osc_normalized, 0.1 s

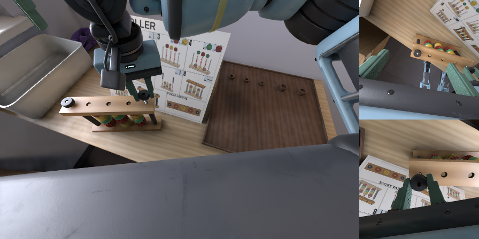R 417 69 948, 0 1 -100, -19 98 1, 29. L 498 295 1085, -9 0 -100, 0 -100 0, 110. Base. Head -6 63. Camera 204 -6 1203, 45 -4 -89, -10 -100 0

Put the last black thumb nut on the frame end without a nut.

[-0.001, 0.001, -0.032, 0.000, 0.000, 0.000, 0.66, 0.000, 0.000, 0.000, 0.000, 0.000, 0.000, -1.00, 0.000, 0.000, 0.000, 0.000, 0.000]
